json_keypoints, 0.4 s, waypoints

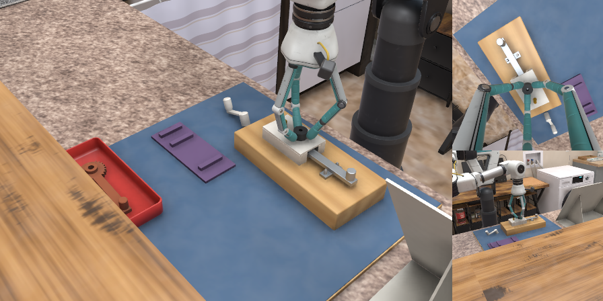R 396 88 90, 0 0 -100, 51 -86 0, 20, tips 0 -16 199, 14 9 199, -14 8 199. Camera 927 555 636, -47 -60 -64, -78 63 -1
{"arm": {"points": [395.9, 87.7, 210.3, 386.3, 104.6, 90.2, 406.4, 70.5, 90.4], "thumb": [0.0, -16.3, 198.6], "index": [13.6, 8.6, 199.0], "middle": [-14.3, 7.6, 199.0]}}

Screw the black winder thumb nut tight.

{"arm": {"points": [395.5, 88.2, 210.5, 375.2, 96.3, 90.4, 416.7, 78.7, 90.7], "thumb": [0.0, -19.6, 198.8], "index": [16.3, 10.1, 199.1], "middle": [-16.8, 9.2, 199.2]}}
